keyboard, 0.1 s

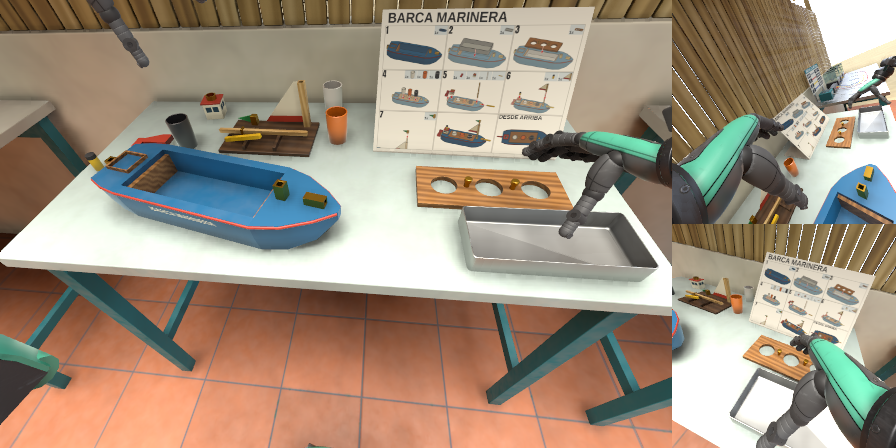R 288 325 341, -47 88 11, 6 -9 99, 96, tips 15 -30 112, 21 123 113, 4 124 114, -13 124 110, -29 120 89. L -235 125 483, 55 83 4, -72 50 -49, 96, tips 15 12 123, 21 -106 124, 4 -106 125, -13 -107 122, -28 -104 102. Base. Head 18 40. Camera 466, -4 75 66, 100 5 0

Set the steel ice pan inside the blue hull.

R> d4 f13 k1 e1 l3
